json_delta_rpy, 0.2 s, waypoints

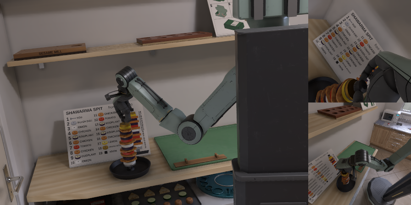R 363 561 1131, 8 -14 -99, 84 55 0, 12, tips 22 34 129, 24 77 130, 8 54 76, -14 51 68. Base. Camera -1034 226 1617, 95 13 -28, 11 -99 -9

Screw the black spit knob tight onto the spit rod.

{"arm": {"position": {"x": -1.6, "y": -0.6, "z": -0.1}, "rotation": {"roll": -0.5, "pitch": -0.5, "yaw": -17.6}, "grip": 0.00, "thumb": {"thumb_x": 0.6, "thumb_y": 4.5, "thumb_z": -2.0}, "index": {"index_x": 0.5, "index_y": -5.6, "index_z": -2.0}, "middle": {"middle_x": 0.0, "middle_y": -0.3, "middle_z": 0.3}, "ring": {"ring_x": 0.0, "ring_y": -0.7, "ring_z": 0.4}}, "base": {"forward": -0.2, "left": -0.1, "turn_left": 0.0}}
